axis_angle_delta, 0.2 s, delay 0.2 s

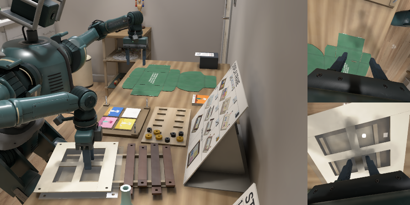R 326 -287 34, 0 0 -100, -19 98 0, 41. L 327 378 155, 0 0 -100, -100 0 0, 67. Base. Camera 660 -1060 588, -16 90 -40, 99 17 0

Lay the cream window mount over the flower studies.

right gripper: 1.0
left position: 0.0 0.0 0.0; rotation: 0.95 -0.08 0.29 0.1
base: 0.0 0.0 0.0
